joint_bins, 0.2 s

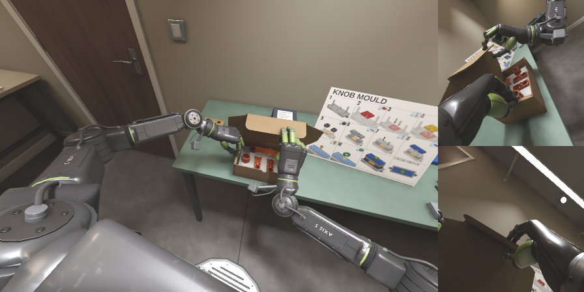R joints 44 25 -84 94 -83 -69 119, 552 -7 1021, 97 24 -9, 9 1 100, 27, tips 15 30 124, 24 71 125, 6 71 125, -10 40 61, -22 40 55. L joints 54 52 -67 92 111 -41 -55, 508 141 912, 13 -31 -94, -33 88 -34, 0, tips 15 -42 123, 24 -49 125, 6 -48 124, -10 -43 56, -22 -41 51. Torso joints 455. Base. Head 24 48. Camera 94 33 1423, 61 27 -75, 41 -91 0

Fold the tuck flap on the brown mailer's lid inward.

128 127 127 125 125 127 131 77 128 128 128 128 128 128 128 128 128 128 128 130 128 128 130 128 128 128 128 128 128 128 0 128 128 128 128 128 128 128 128 128 128 128 128 128 128 128 128 128 128 128 128 128
